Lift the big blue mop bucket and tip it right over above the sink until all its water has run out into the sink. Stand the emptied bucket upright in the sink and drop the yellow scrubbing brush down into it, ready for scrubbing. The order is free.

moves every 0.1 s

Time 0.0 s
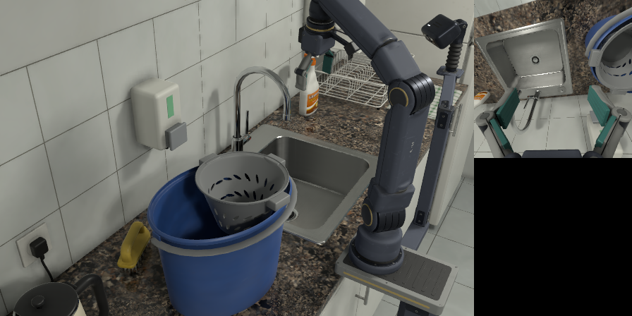C531 R544624541499599512433509427096e582605483

hold
R498500498
R493498492501498503500
R483495480503494506500
R472494467504490509500e502505474
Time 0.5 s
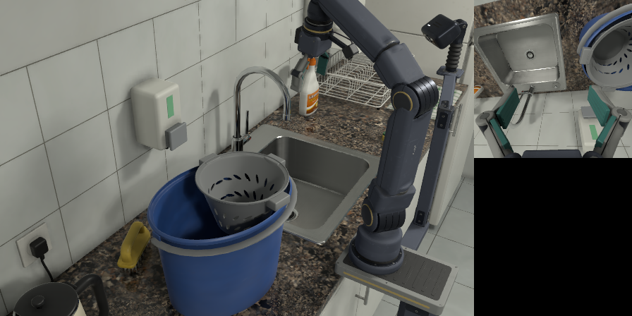C531 R538622535492599515437507423096e583606480

R461494452505487512500e500508463
R452495438506485514500e500512456
R446500426506484514500e499517451
R443509417505483514500e497522448
R443520413504483512500e495527448
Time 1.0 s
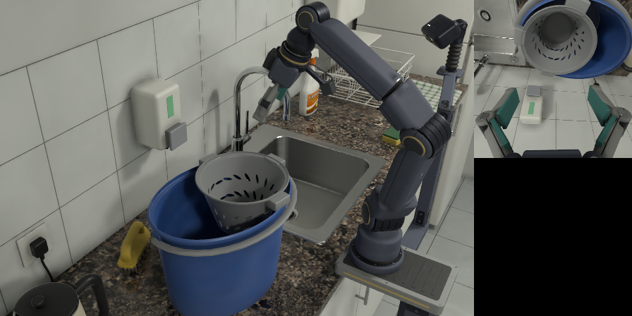C531 R514623502467592519458503409096e582614456

R445530414502484510500e492531450
R449539420501487508500e489534455
R456545430500489505500e489534461
R464547444498492504500e489532469
R471542458498494503500e491527476
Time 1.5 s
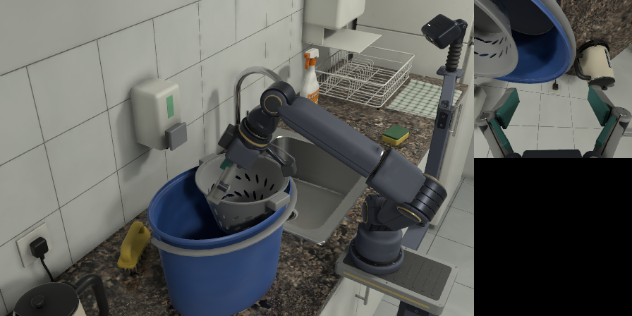C531 R486647459452587511480502402096e576632432

R480533471498496502500e493520484
R489520483e496512491
R495508494
R499502499
hold
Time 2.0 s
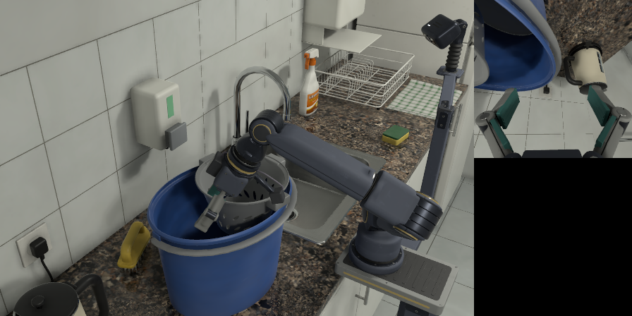C531 R482654453451587509482500402096e574638428

hold
R497506500500499500464
R493514499
R488525498
R484534498500499500500
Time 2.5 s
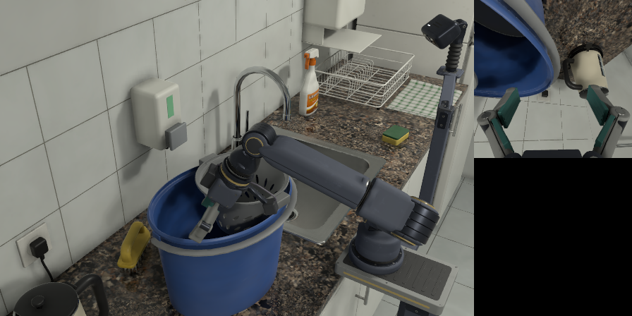C531 R478663452451587508483500401091e573640426

R483537499
R484536500
R485532501
R487527501e493500501
R491519501e498490507
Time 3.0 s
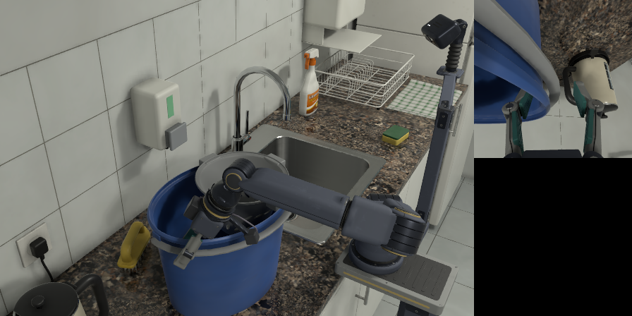C531 R470679452451587508484500401060e568644424

R494511501e501488508
Re501492505
hold
hold
R500500500500500500460
R500500500500500500460
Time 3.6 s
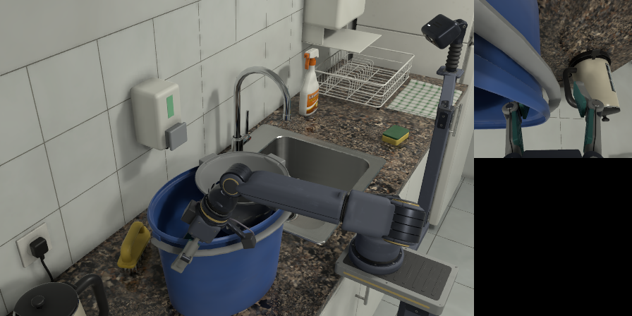C531 R469682453451587508484500401060e568641427

R500500500500500500460
hold
R500500500500500500460
R500500500500500500460
R500501498500500500460
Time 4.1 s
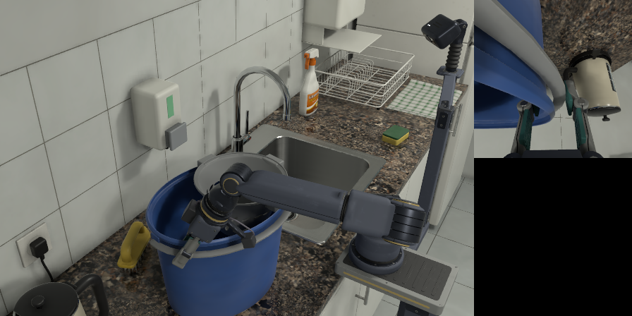C531 R469682453451587508484500401032e568641427

hold
R500501499
hold
hold
hold
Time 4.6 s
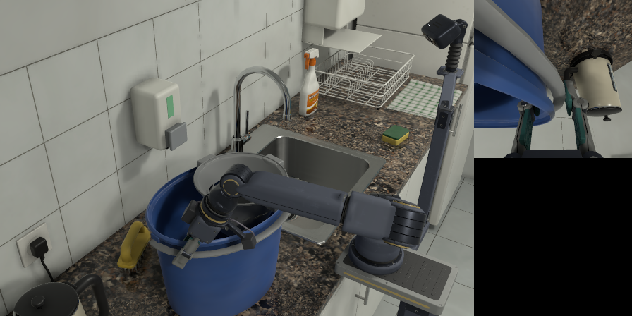C531 R469682453451586509482501402031e568641426

R503501498499496500500
R508501498499492500500
R515501497499488500500
R522501496499486499500
R527501495499484499500
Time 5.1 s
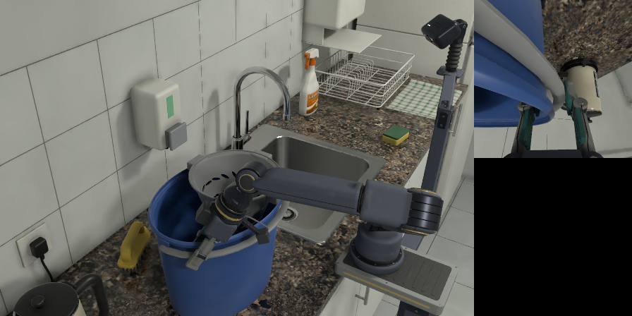C531 R477682451449586500502501400031e575636428

R530501497499483499500
R530501499499482498500
R530501501499482498500
R530501503499482497500
R531501505499482497500
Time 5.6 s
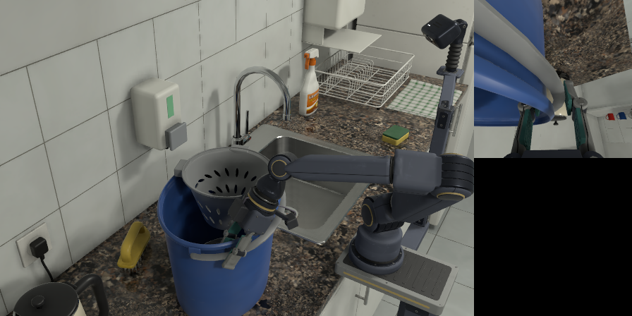C531 R492682451451586484534502406031e591625439

R531501507498482497500e516484523
R530501509499482497500
R529501510499482497500
R528501512499482497500
R528501515499482497500
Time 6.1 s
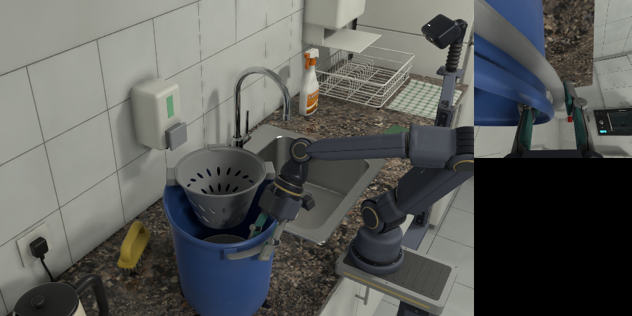C531 R509682457460586467567503426031e601619451

R527501517499482496500
R526501519500482496500
R525501520500482496500
R524501522500482496500
R523501523500482496500
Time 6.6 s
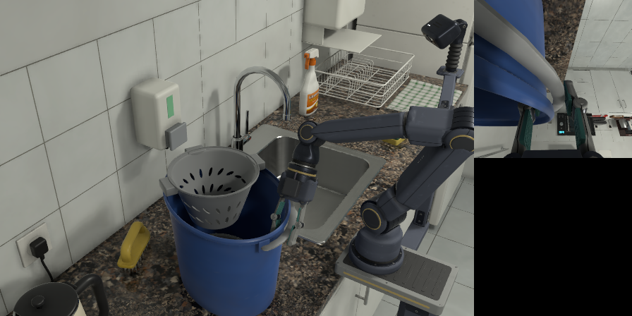C531 R522682467473586456587503451031e602614460

R521501525501482496500
R520501526501482497500
R518501528501482497500
R516501529501482496500
R514501530502482496500
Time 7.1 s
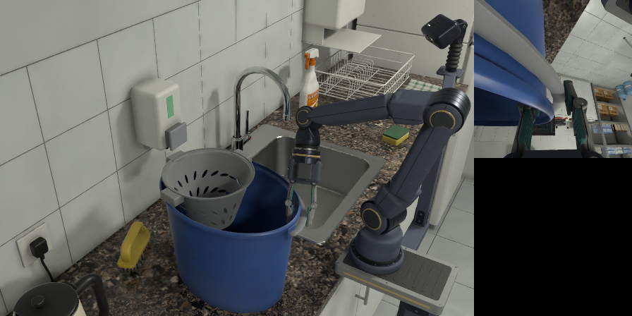C531 R533682483491586449599503488031e596609470

R512501531502481497500
R510501532502481497500
R508501531502482497500
R507501529502484497500
R505501526503486497500
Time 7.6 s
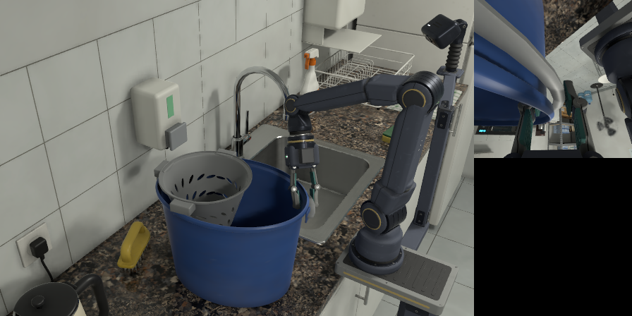C531 R537682499509586449598503522031e587606483

R503501519503490497500
R502501512503494497500
R502501507
hold
hold
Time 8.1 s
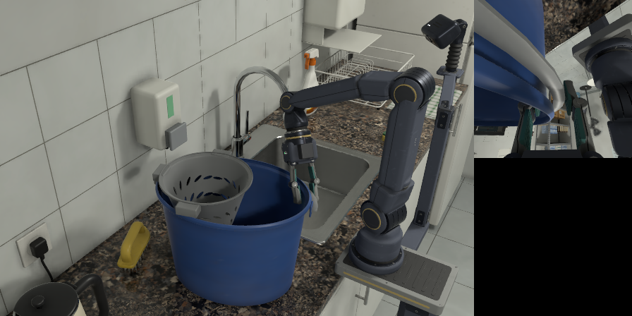C531 R538682503513586450595503530031e584605487

hold
R500501502503500497529
hold
hold
hold
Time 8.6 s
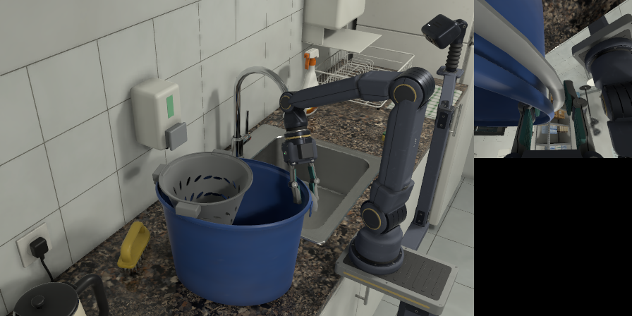C531 R538682503513586451595502530031e584605487

hold
hold
R500499501
hold
R500500501500501500500
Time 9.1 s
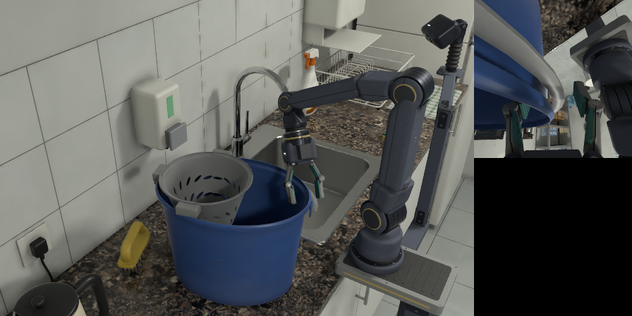C531 R538682503515587452595500530060e584605487

R500500500
R499496502
R498489505
R497477510
R496464516
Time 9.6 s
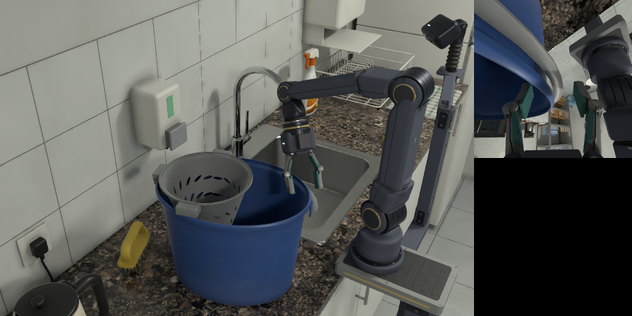C531 R537675507515587452596500529060e584605487

R494455518501499501500
R492451517501498503500
R490456507503495507500
R488468492506490513500
R486479480508487518500
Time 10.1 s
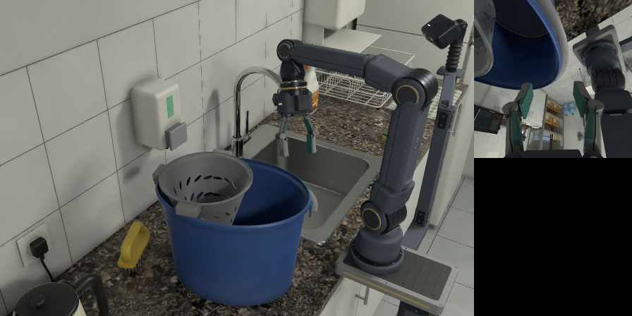C531 R532654510508591458592509537060e585605486

R485486475509486520500e520505471
R486491473511486520500
R486495472512486519500
R486497472513485518497
R486498472514485517500
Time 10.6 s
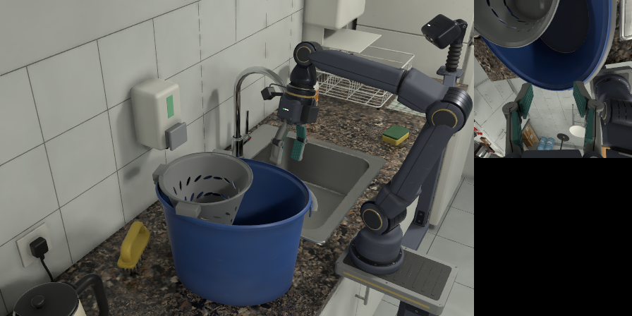C531 R524649496483596478571528565060e598609471

R486500472514485517500
R486501473515485516500
R486503473517486515496
R486505473517486515500
R487507472518486514496e521516483
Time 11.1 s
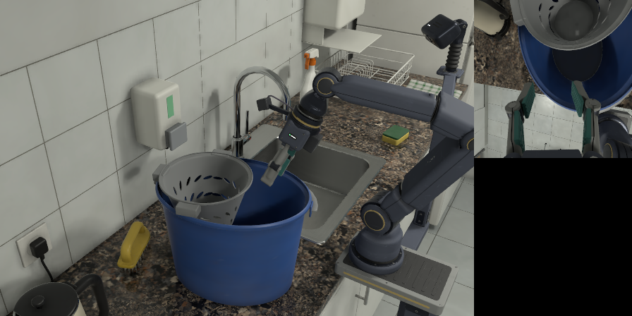C531 R516651479456590500538519590054e611616462

R487508472519486513500e518517482
R487510473520487512493e516516484
R487512474520488511500
R489510479516491509496
R493507485511494506500
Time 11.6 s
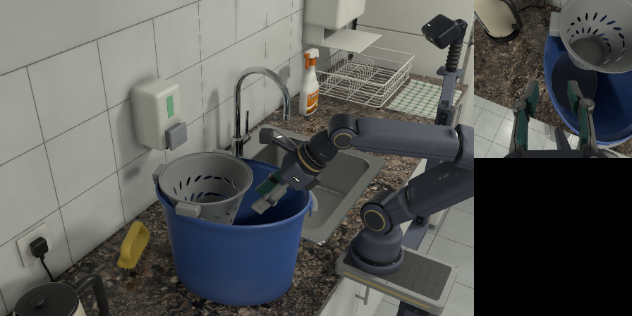C531 R510656466438577517518493598043e619625453

R496504492506496503500
hold
R500501499
R500500500500500500500
R500500500
R498503501
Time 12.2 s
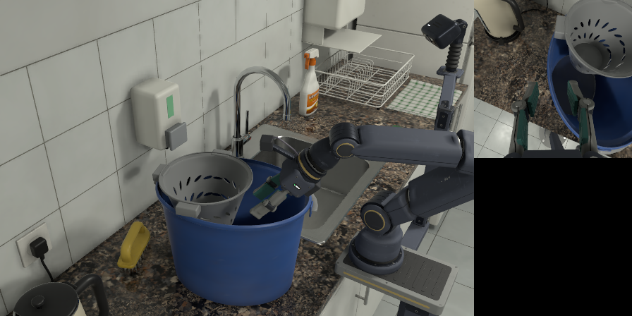C531 R509657464435574519514488598043e619626452

R495509501
R490518502
R484528503500499501500
R481533504
R480533504
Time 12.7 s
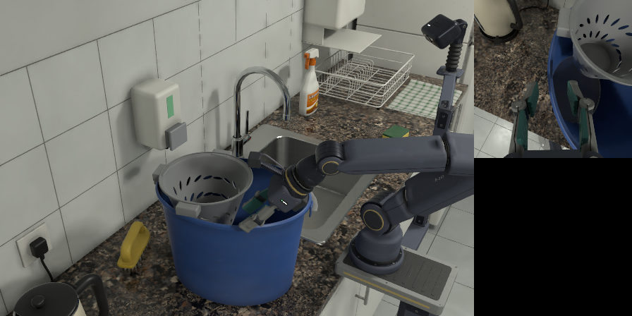C531 R502669465435574518514488598043e614623452

R481529505
R483525505
R486519504
R490513503
R495507502
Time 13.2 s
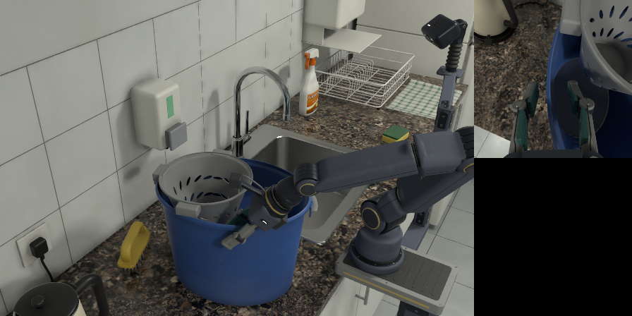C531 R493681467435574518514488598043e602619452

R498503500
hold
hold
R500499500500500500460
R500500500500500500460
R500500500500500500460
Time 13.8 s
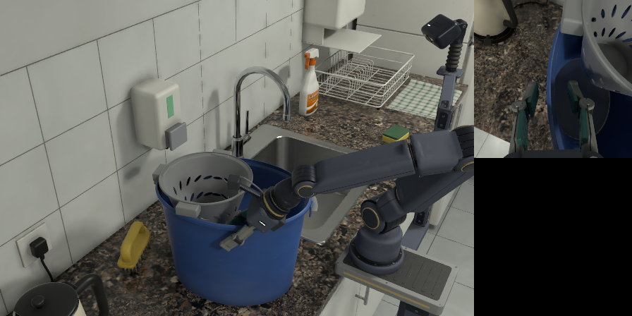C531 R493682467435573518514488598043e601618452

hold
R500500500500500500462
hold
hold
hold
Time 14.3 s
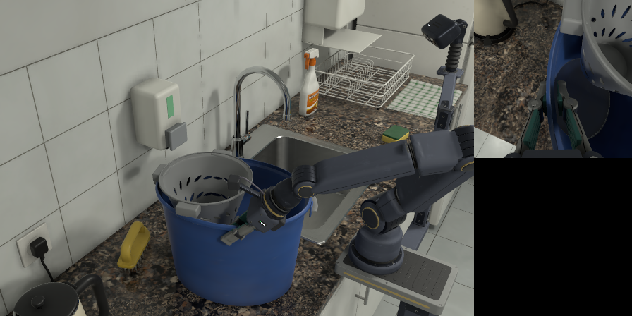C531 R493682467435573518513488598010e601618452

hold
hold
hold
hold
R500500500499501500500
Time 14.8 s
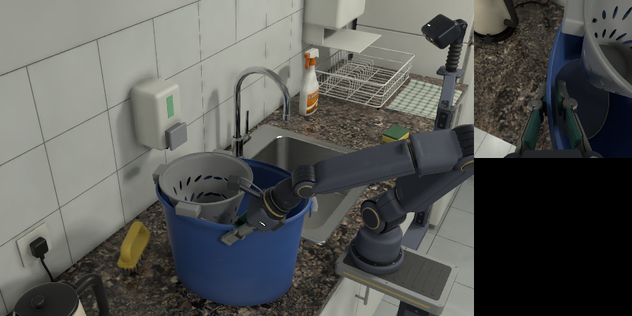C531 R493682467434573518512487598010e601618452

hold
hold
R502497503
R503493507498502500500
R505486514497502500500
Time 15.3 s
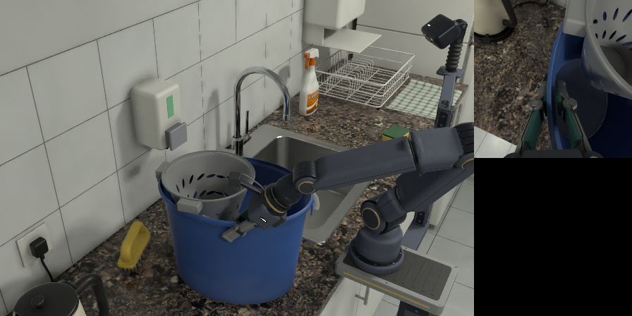C531 R493681469435574518512487598009e602618453

R506479519497501501500
R508473523496501501500
R509470525496501502500e514499512
R509467525498501503500
R509464524501501504500
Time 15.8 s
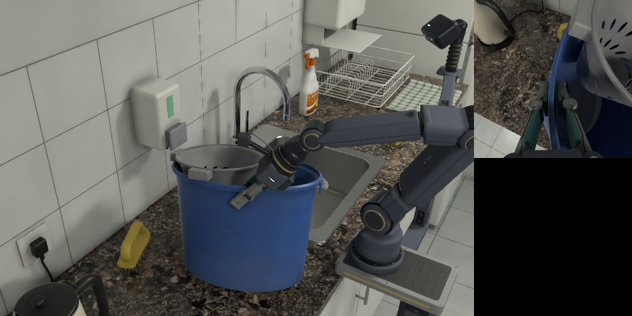C531 R498668481435575509513499599010e608615463

R510461522501500503500
R509461519501500504500
R506468514503500504500
R503478509504500504500
R502487505
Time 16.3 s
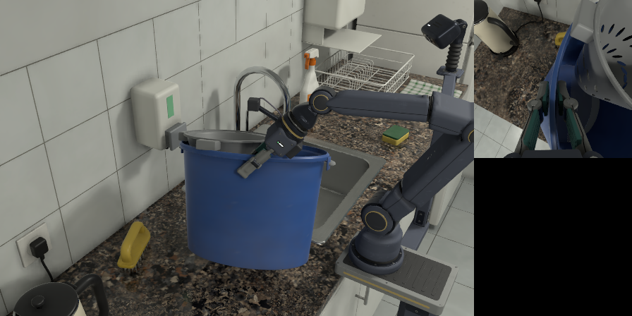C531 R502653490432573504513507599011e612615467

hold
hold
hold
R502496506502501502500
R506494512500501503500
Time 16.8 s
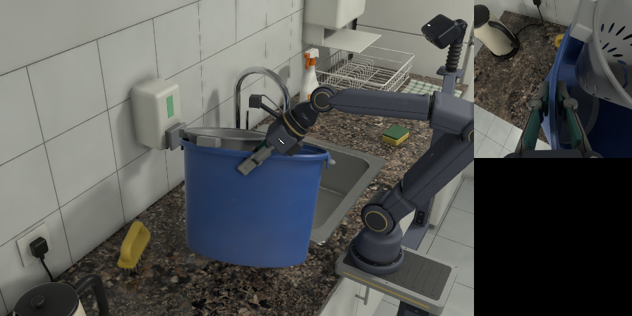C531 R502652492430572502514510598010e613615468

R512492522496501502500
R516491531494502502500
R518491538491503504500
R518490541489504507500
R518490541488504507500e501498510
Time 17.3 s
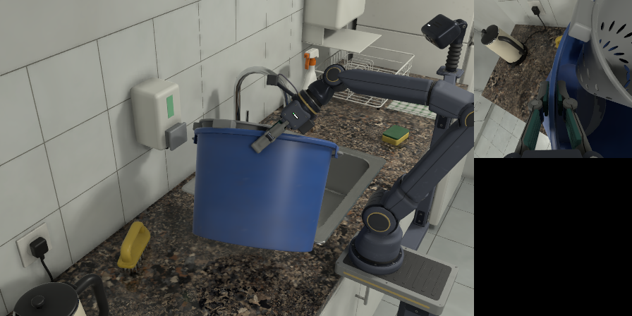C531 R511648510425565487514535593010e616614475

R518492540488504506500e496496510
R517494539487504506500e492494512
R516495537487504507500
R514496534485504507500
R513498533486504506500
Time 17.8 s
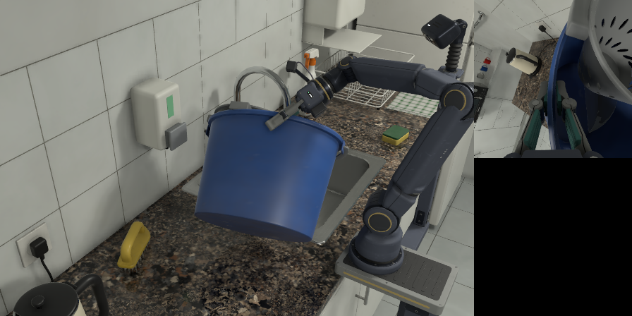C531 R519647531418550473513562577008e610610484

R513500531486503506500
R513501530485503507500
R511503528484504507500
R510504526484504507500
R509504522485504507500
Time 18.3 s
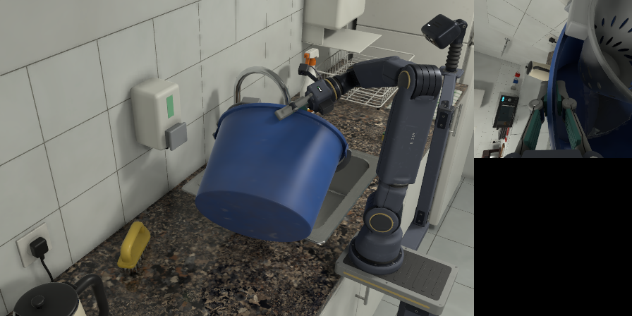C531 R526650546412532466508582556008e590605496

R507503519486503507500
R507503518487503508500e443508532
R506505517486503508500e459511534
R506505515486503508500e479510533
R506504514487502507500e497508530
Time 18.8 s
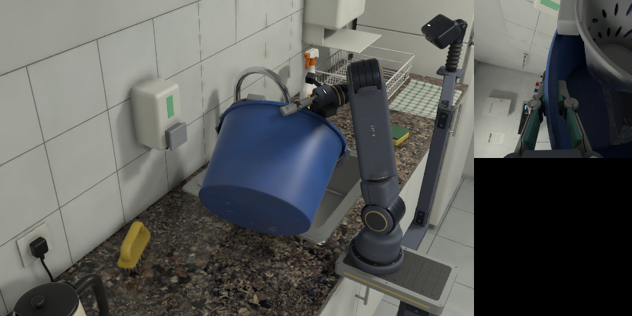C531 R529654557408515465501593538012e566609511

R506504514487502507500e510506527
R506504514487502508500e514506526
R506505514487502508500e515507526
R507505514487502507500e516508526
R507505515487503508500e516510525
